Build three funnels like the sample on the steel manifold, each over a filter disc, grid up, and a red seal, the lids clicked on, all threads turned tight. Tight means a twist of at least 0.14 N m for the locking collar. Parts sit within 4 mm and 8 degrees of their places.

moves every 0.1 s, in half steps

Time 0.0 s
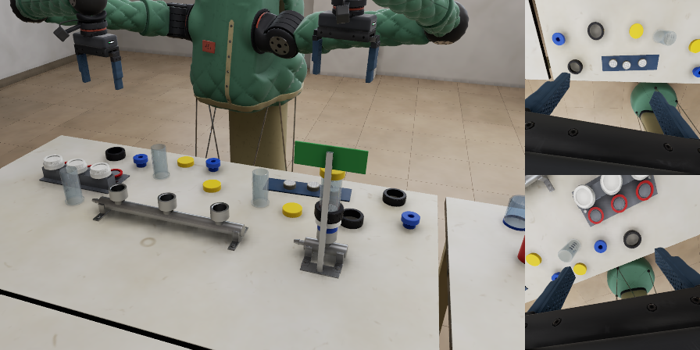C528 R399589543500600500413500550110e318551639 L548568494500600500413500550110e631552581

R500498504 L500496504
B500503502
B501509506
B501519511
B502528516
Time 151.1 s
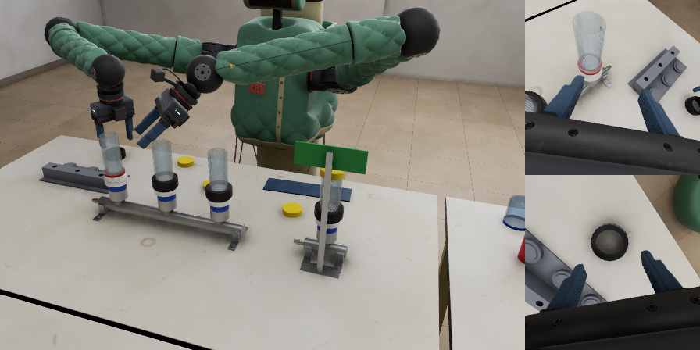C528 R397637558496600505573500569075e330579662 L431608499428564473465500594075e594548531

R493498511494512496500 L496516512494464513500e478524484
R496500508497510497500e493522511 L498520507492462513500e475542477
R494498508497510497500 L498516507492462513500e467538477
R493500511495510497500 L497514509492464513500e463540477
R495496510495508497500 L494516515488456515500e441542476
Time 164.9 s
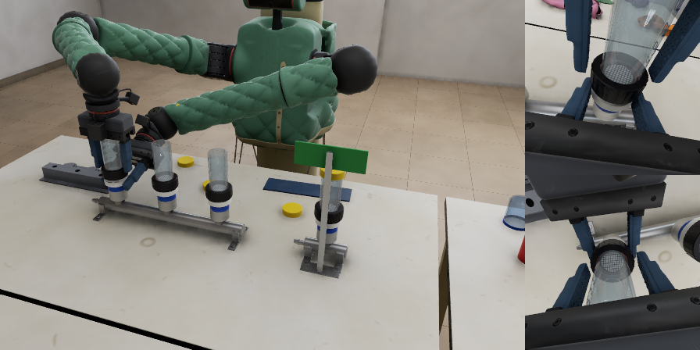C528 R420619482500600500598500481065e369564599 L419629480463536414408500540051e559569522

R503496501500380500500
R503496501500382500500
R503498501498384501500e503528484
R503496501500386500500
R503496501500386500500
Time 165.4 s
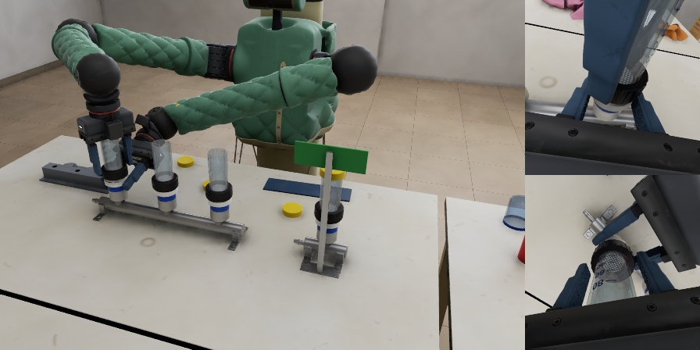C528 R420619482500600500567500574065e368569598 L419629480463536414408500540051e559569522

R503498501500384500500
R503498501500384500500e504526486
R503496501500386500500
R504496501500386500500
R503498501500384500500
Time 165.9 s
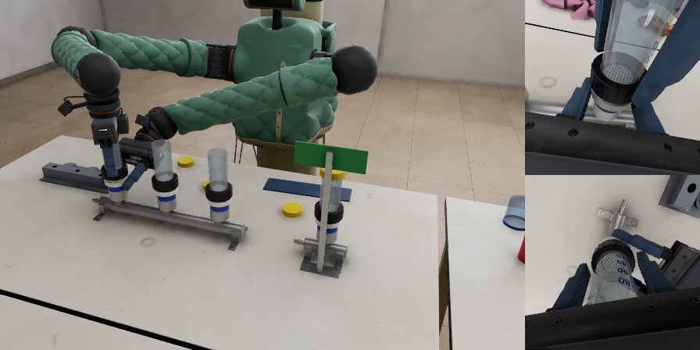C528 R420619482500600500471500596065e366574597 L419629480463536414408500540051e559569521

R503496501500386500500e506522487
R501496504500404500479
R503496503500448500500
hold
R503498501500498500500
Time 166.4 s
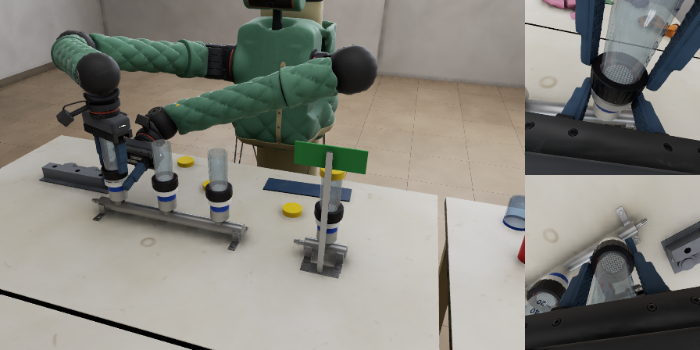C528 R420619483500600500420500560056e366576597 L419629480463536414408500540051e559569522

hold
hold
R503498501500522500500
R503498501500564500500
R503498501500600500500
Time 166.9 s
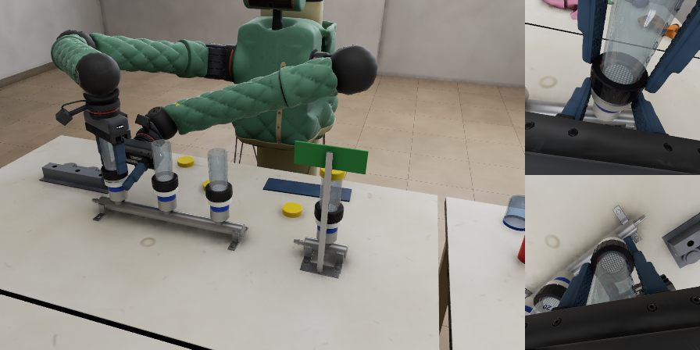C528 R420619483500600500433500574056e366576597 L419629480463536414408500540051e559569521

R503498501501612502500e514488491
R503498501501614502500
R504498501500614500500
R503498501500616500500
R503498501500614500500e513490489
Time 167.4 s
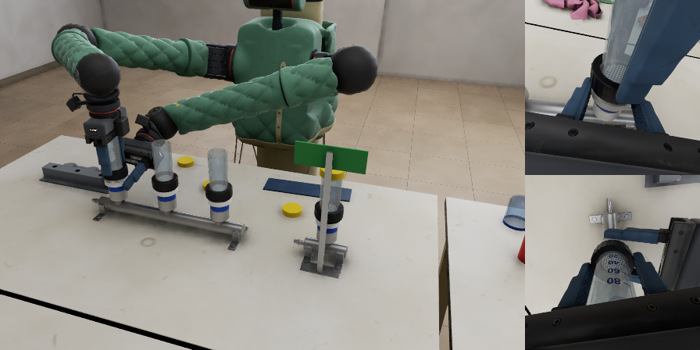C528 R420619483500600500527500596056e367572598 L419629480463536414408500540051e559569521

R503498501500614500500
R503496501500616500500
R503496501500614500500
R503496501500616500500e516486490
R503496501500618500500
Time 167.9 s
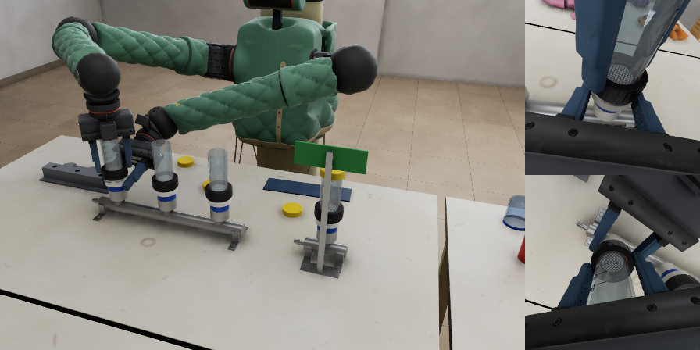C528 R420619483500600500596500528056e368566599 L419629480463536414408500540051e559569521

R504496501500620500500
R503496501500620500500
R503496501500620500500e518486490
R503496501500620500500
R503496501500620500500
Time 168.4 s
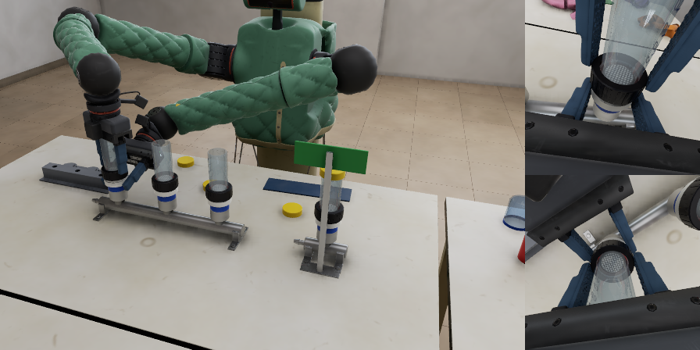C528 R420619483500600500571500430056e370560600 L419629480463536414408500540051e559569521

R503496501500622500500e520484489
R503496501500622500500
R503496501500622500500
R503496501500622500500e524480490
R503496501500622500500
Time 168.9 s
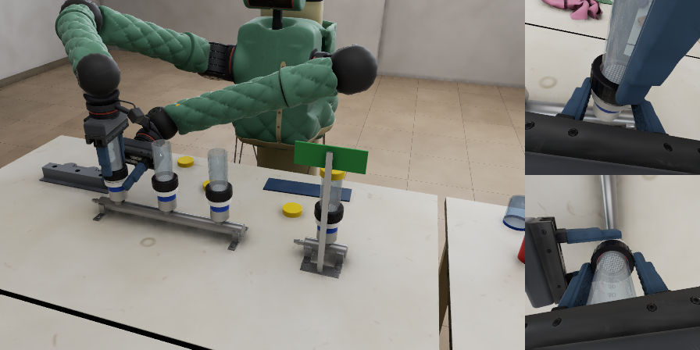C528 R420619483500600500472500404056e374553601 L419629480463536414408500540051e559569521

R503496501500616500510
R503496501500582500509
hold
hold
R503496501500500500500
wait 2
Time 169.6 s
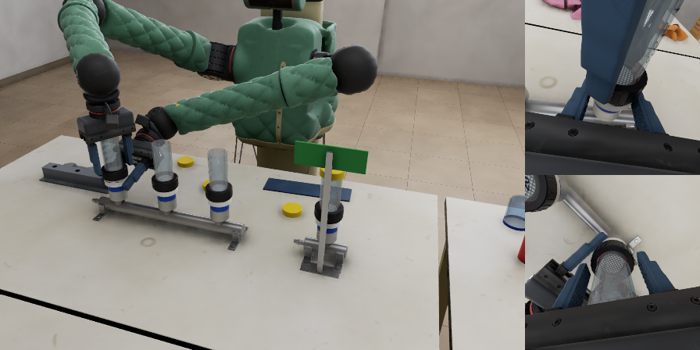C528 R420619482501600500424500434065e376548601 L419629480463536414408500540051e559569521

hold
hold
hold
R503498503
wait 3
R503496501501452502500
R503496501501406502500
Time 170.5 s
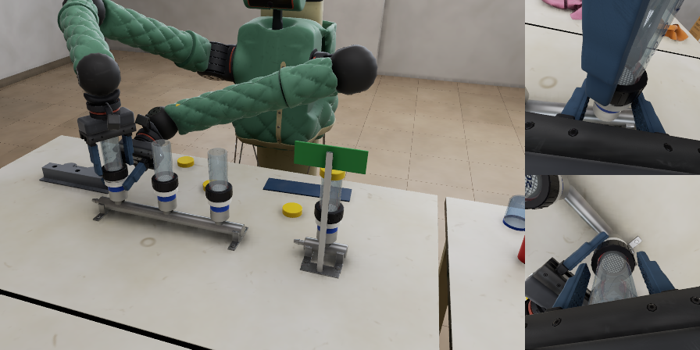C528 R420619483500600500426500433065e375549601 L419629480463536414408500540051e559569521

R503498501500384500500e492542482
R501496502500380500500
R503496501500378500500
R503498501500378500500
R503498501500382500500e496538482
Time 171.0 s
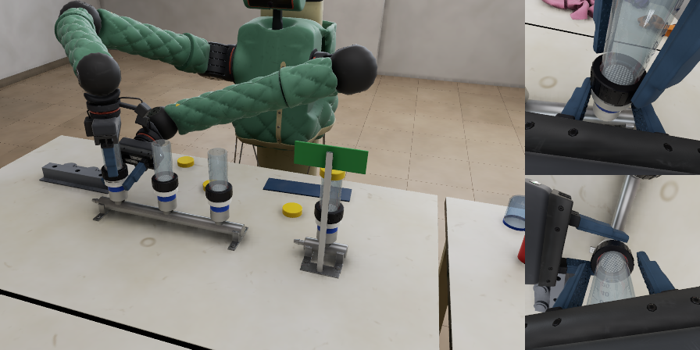C528 R420619483500600500531500405065e371557600 L419629480463536414408500540051e559569521

R503498501500380500500
R503496501500378500500
R501498502500382500500
R501496502500380500500e499532485
R503498501500378500500
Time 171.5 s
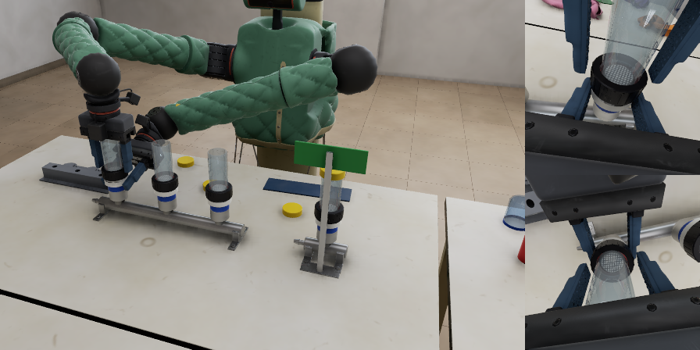C528 R420620483500600500598500481065e369564599 L419629480463536414408500540051e559569521

R504494501500380500500
R503496501500384500500
R503498501499384498500e503530484
R503498501500388500500
R503496501500386500500
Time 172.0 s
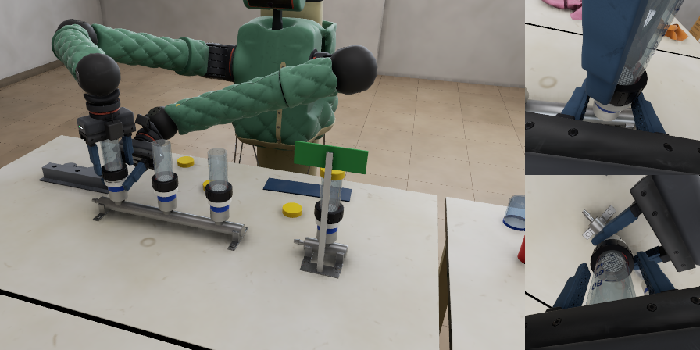C528 R420619483500600500567500574065e368569598 L419629480463536414408500540051e559569522

R503496501500384500500
R503496501500384500500e504526486
R503498503500386500500
R503496503500386500500
R503498501500386500500
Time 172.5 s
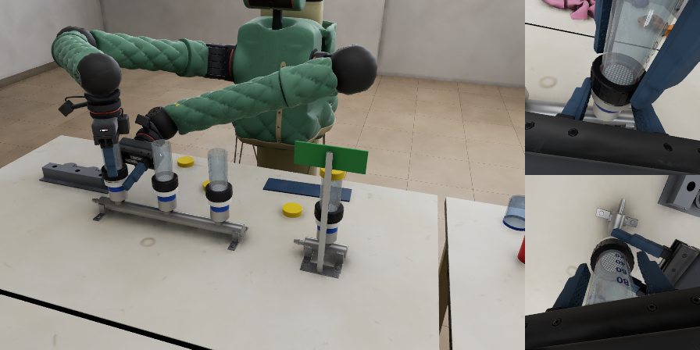C528 R420619483500600500472500596065e366574597 L419629480463536414408500540051e559569521

R502496499500384500500e508522485
R503498501500404500479
R503496501500448500500
hold
R503496501
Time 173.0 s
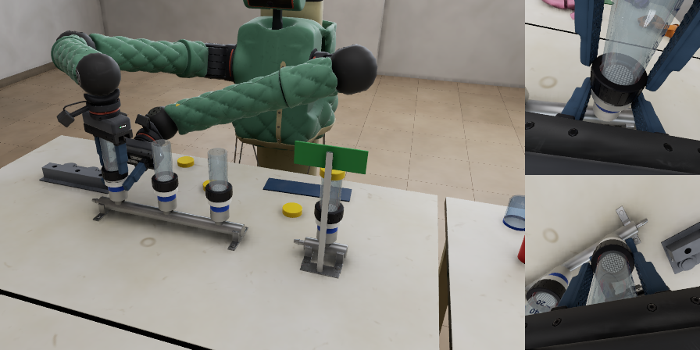C528 R420619483500600500420500560055e366576596 L419629480463536414408500540051e559569521

hold
hold
R503496501500520500500
R503496501500564500500
R503496501500600500500
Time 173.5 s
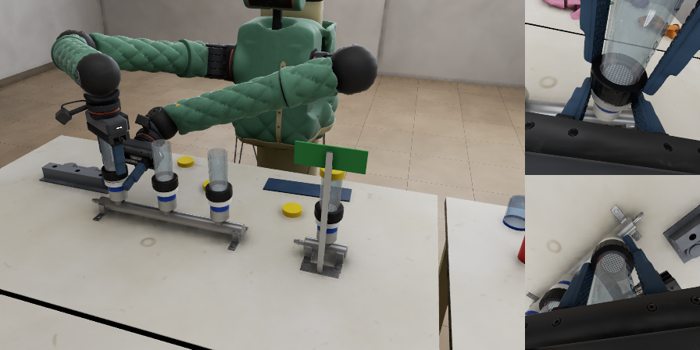C528 R420619483500600500441500580055e366576597 L419629480463536414408500540051e559569521

R503496501498614501500e510494492
R503496501500612500500
R503496501500616500500e514488491
R504496501500616500500
R504496501501616502500
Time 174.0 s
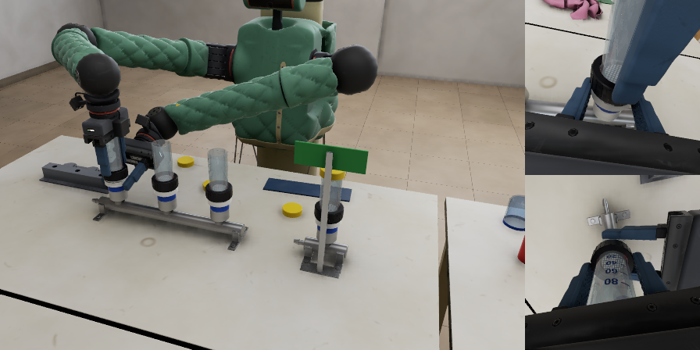C528 R420619483500600500537500593055e367572598 L419629480463536414408500540051e559569521

R503496501500616500500
R503496501500614500500e512490492
R503496501500614500500
R504496501500614500500
R505496503500614500500e516488490
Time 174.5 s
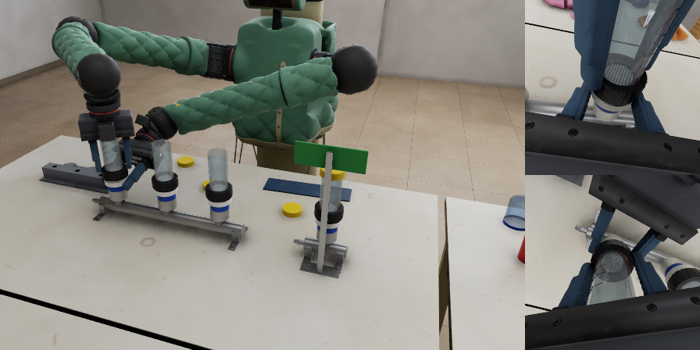C528 R420619483500600500598500518055e368567598 L419629480463536414408500540051e559569521

R505496503500616500500
R504496501500616500500
R503496501500620500500
R503496501500620500500e518484490
R503496501500620500500
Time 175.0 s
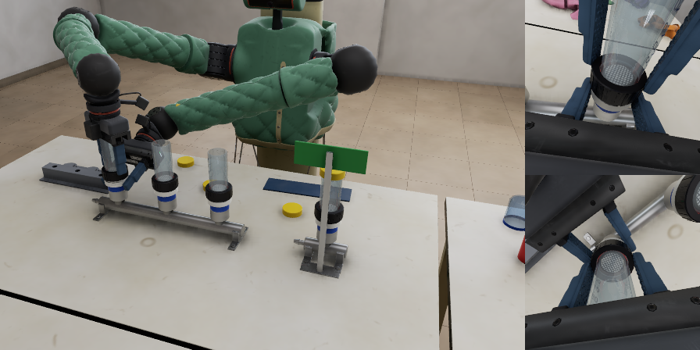C528 R420620483500600500565500424055e370561599 L419629480463536414408500540051e559569521

R503496501500620500500
R503496501500622500500
R503496501500620500500e522480490
R503496501500620500500
R504496501500618500500
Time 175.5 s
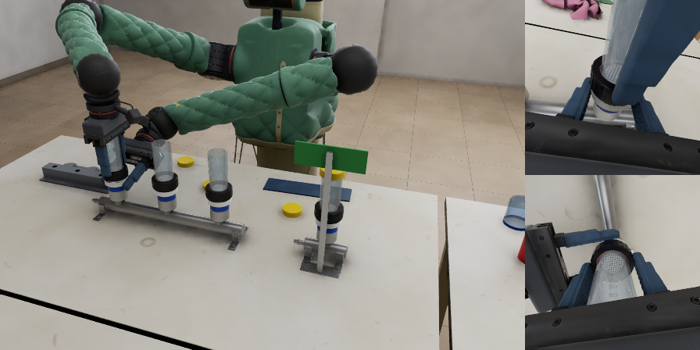C528 R420620483500600500465500406055e373553601 L419629480463536414408500540051e559569521

R503496501500618500510
R503496501500588500500
R503496501500542500500
hold
hold
hold
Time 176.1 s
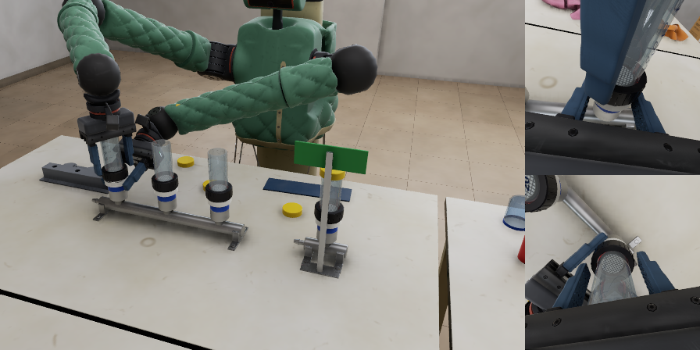C528 R420620482500600500424500434065e375549601 L419629480463536414408500540051e559569521

R503496503501452502500
R503496503501406502500e498534482
R503498501500382500500
R503496501500382500500
R503496501500380500500
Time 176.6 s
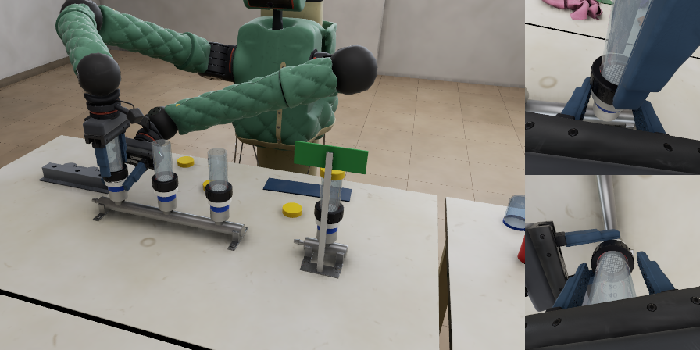C528 R420620483500600500488500401065e373555601 L419629480463536414408500540051e559569522

R503496501500378500500e496540480
R503498501500380500500
R503496501500382500500
R503496501500382500500
R503496501500380500500e501534483
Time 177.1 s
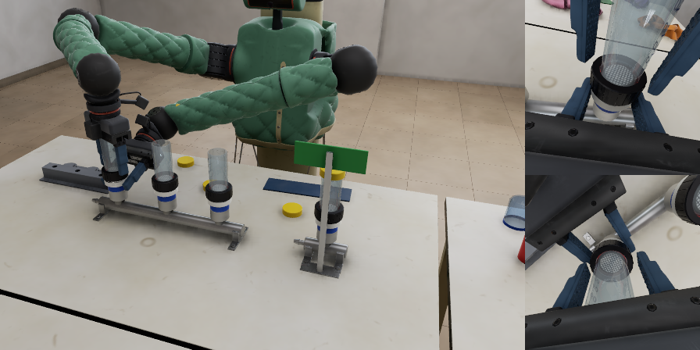C528 R420619482500600500574500433065e370562599 L419629480463536414408500540051e559569521

R503498501500378500500
R503496501498382501500
R503496501500386500500
R503498503500384500500e503528484
R503498501500384500500
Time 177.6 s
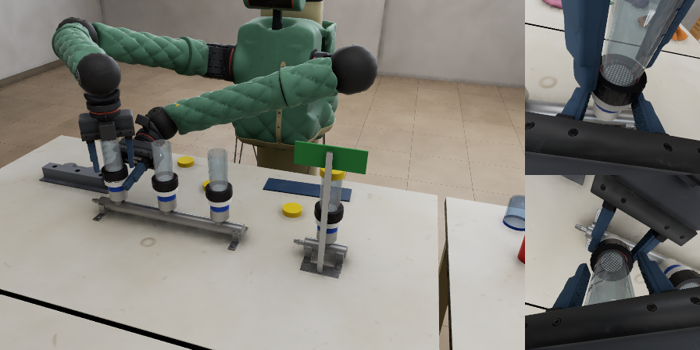C528 R420619483500600500591500541065e368568598 L419629480463536414408500540051e559569521

R503494501500386500500
R503496501500384500500
R503498501500384500500e505528484
R501498502500384500500
R503496501500386500500
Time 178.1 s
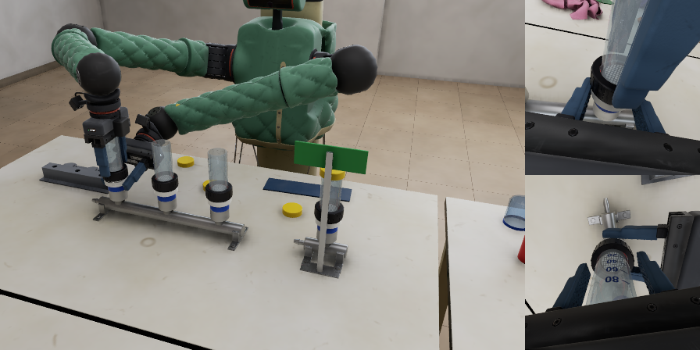C528 R420619483500600500514500599065e367572597 L419629480463536414408500540051e559569521

R503498501500384500500
R503496501500384500500e508520485
R503496501500386500500
R503496501500404500493
R503498501500444500500
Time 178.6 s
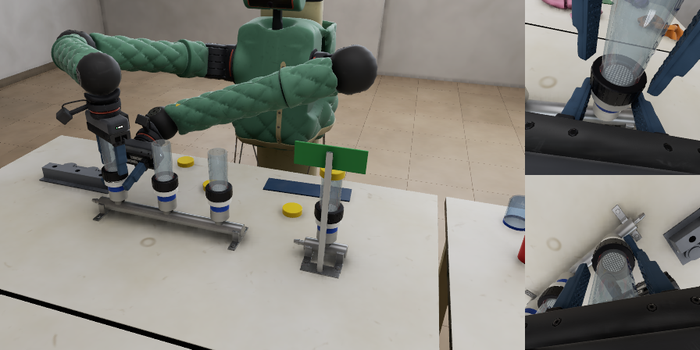C528 R420619482500600500430500571065e366576597 L419629480463536414408500540051e559569521

R503496501500482500500
R503496501500498500493
hold
R503496501500500500493
hold
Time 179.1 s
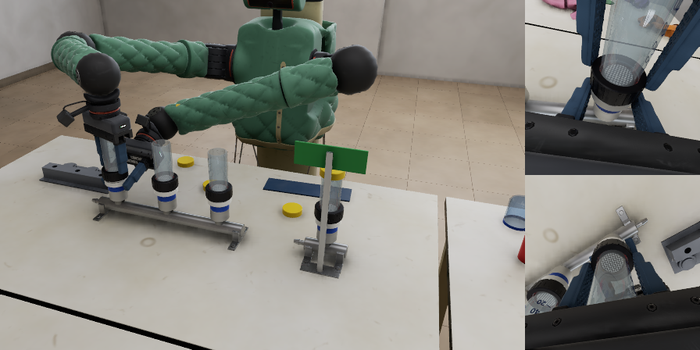C528 R420619482500600500420500560054e366577596 L419629480463536414408500540051e559569521

R503496501498500501493
R503496501498518501500
R503496501500560500500
R503496501500596500500e511496490
R503496501500612500500
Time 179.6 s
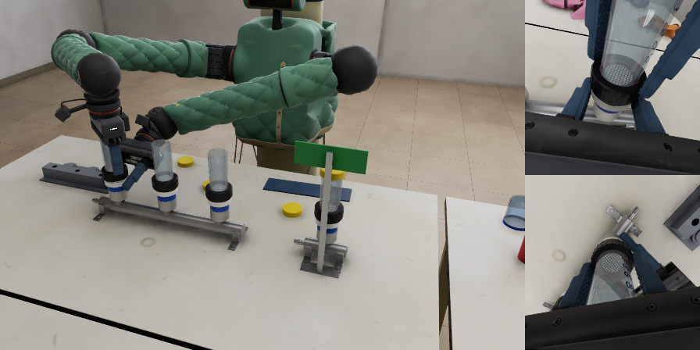C528 R420619483500600500455500589054e366576597 L419629480463536414408500540051e559569521

R503496501500614500500
R503496501500616500500e512490492
R503496503500614500500
R503496503500616500500
R503496501500614500500
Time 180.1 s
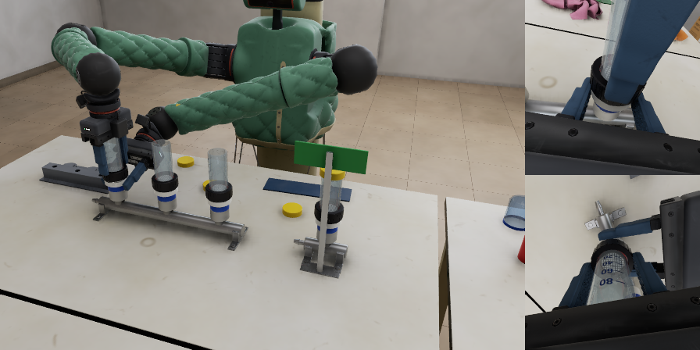C528 R420619483500600500552500585054e367571598 L419629480463536414408500540051e559569521

R503496501500614500500e515490489
R504496501500614500500
R504496501500614500500
R504496501500618500500e516488490
R503496501500618500500
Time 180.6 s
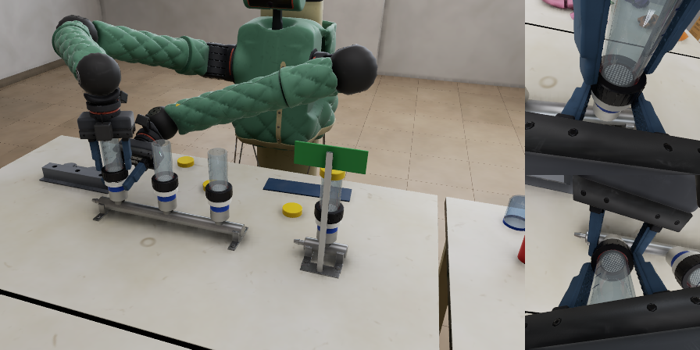C528 R420619483500600500600500499054e368566599 L419629480463536414408500540051e559569521

R504496501500620500500
R503496501500620500500e518486490
R504496501500618500500
R504496501500620500500
R503496501500620500500
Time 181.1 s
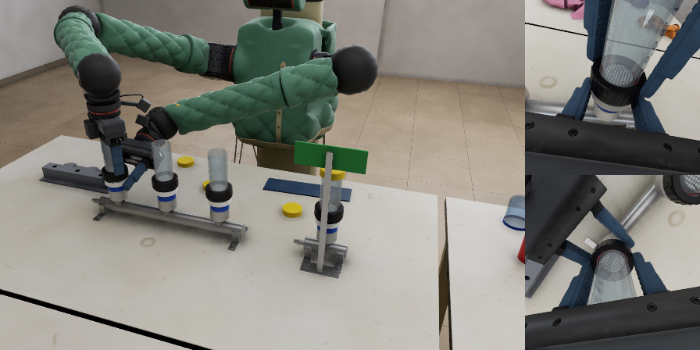C528 R420619483500600500548500412054e371560600 L419629480463536414408500540051e560569521

R503496501500622500500e518484492
R503496501500614500500
R504496501500604500500
R503496501500592500500e520486489
R503496501500572500500
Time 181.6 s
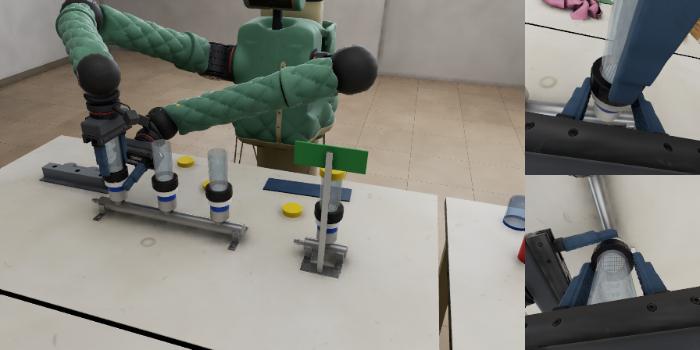C528 R420619483500600500460500408054e373553601 L419629480463536414408500540051e560569521

R503496501500556500500
R504496501500542500500
R504496501500526500500
hold
hold
